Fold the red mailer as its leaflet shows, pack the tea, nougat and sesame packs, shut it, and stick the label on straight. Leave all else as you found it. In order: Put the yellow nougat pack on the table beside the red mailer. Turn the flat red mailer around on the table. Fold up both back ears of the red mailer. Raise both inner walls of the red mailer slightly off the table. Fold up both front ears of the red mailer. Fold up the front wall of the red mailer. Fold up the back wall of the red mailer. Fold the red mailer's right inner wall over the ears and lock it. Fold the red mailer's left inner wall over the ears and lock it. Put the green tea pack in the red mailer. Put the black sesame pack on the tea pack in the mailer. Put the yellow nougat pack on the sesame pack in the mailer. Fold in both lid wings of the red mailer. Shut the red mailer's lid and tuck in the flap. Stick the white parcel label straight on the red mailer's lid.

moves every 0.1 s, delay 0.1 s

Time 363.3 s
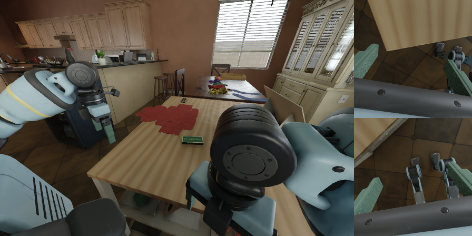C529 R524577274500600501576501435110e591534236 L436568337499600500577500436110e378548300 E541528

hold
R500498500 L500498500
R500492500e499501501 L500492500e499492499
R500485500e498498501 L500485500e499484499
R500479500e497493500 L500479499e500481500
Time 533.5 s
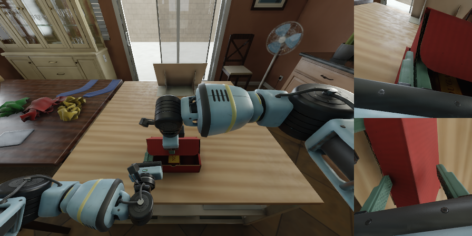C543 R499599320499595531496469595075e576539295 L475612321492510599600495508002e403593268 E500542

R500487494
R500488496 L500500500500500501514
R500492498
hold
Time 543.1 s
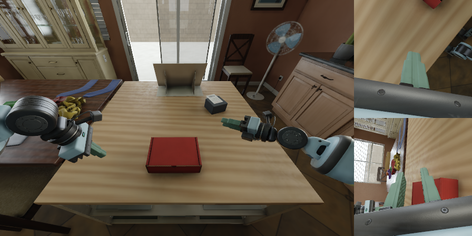C543 R556589338424523560544587522026e644568241 L438597303523597513540503408000e367539247 E500542

R516502464490493512500
R515503461488493511500
R514504461487493509500e508494471
R510504471490494506500e505496479
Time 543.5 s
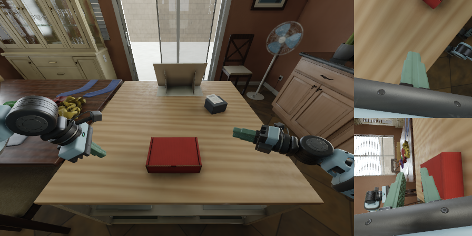C543 R562590325416520551530595513026e647568230 L438597303523597513540503408000e367539247 E500542

R504503486495497503500e502498491
hold
hold
hold
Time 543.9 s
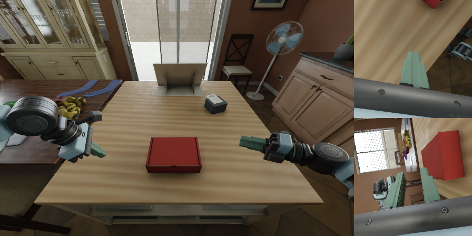C543 R565591317413519545524597505026e648567225 L438597303523597513540503408000e367539247 E500542

hold
B500499501
B499497502
B498494503
B497492504
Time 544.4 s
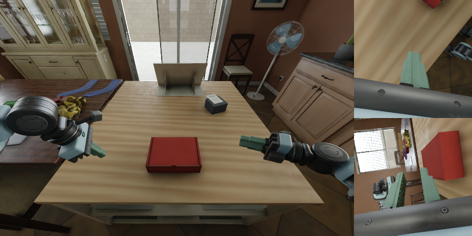C543 R565591317413519545524597505026e648567225 L439597303523597513540503408000e367539246 E500542

B497491506
B496489507
B495487508
B495486509
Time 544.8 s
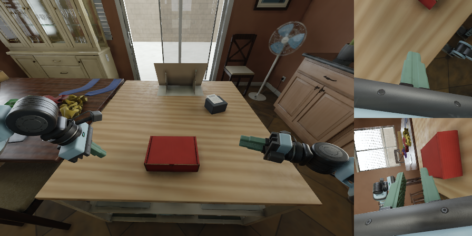C543 R565591317413519545524597505026e648567225 L439597303523597513540503408000e367539246 E500542

B495484510
B494482511
R500500500 B493480512
B493478513
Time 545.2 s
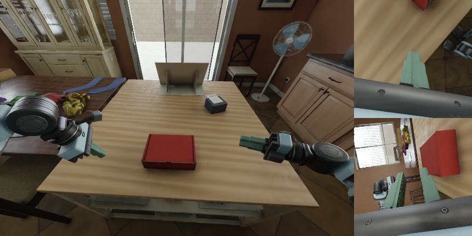C543 R565591317413519545524597505026e648567225 L439597303523597513540503408000e367539246 E500542

B492477514
B492476515
B491474516
B491472517
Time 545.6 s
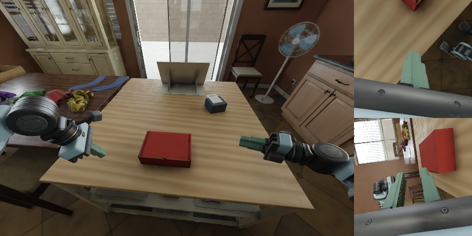C543 R565591317413519545524597505026e647567224 L439597303523597513540503408000e366539248 E500542

B490471518
B490470519
B490469520
B490468520
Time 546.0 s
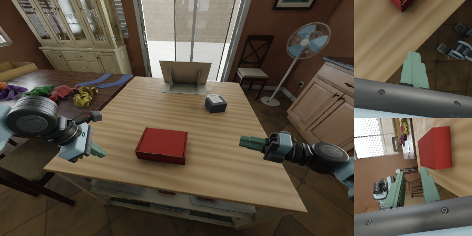C543 R565591317413519545524597505026e648567225 L439597303523597513540503408000e367539247 E500542

B489466520
B488465521
B488464522
B488464523
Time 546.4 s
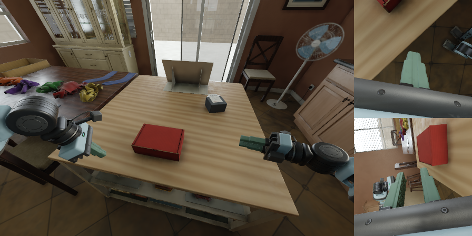C543 R565591317413519545524597505026e648567225 L438597303523597513540503408000e367539247 E500542

B488463523
B487461524
B487461524
B487460524
